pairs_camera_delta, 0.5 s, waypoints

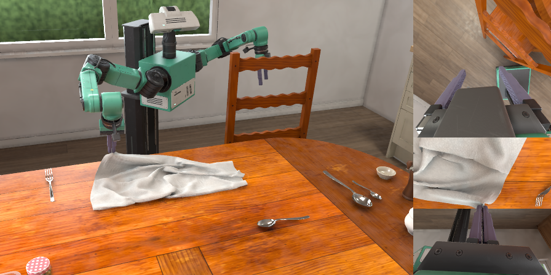R -342 42 1457, -17 67 72, -96 5 -28, 2. L 285 -290 2030, 13 90 42, -42 43 -80, 80. Camera 1552, 4 -89 -45

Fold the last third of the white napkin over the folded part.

R: position x=-4 y=+68 z=-95 rotation rx=-8.1 ry=-3.8 rz=-0.5 grip=+2 | L: position x=+1 y=+0 z=+0 rotation rx=-0.4 ry=+0.2 rz=+0.3
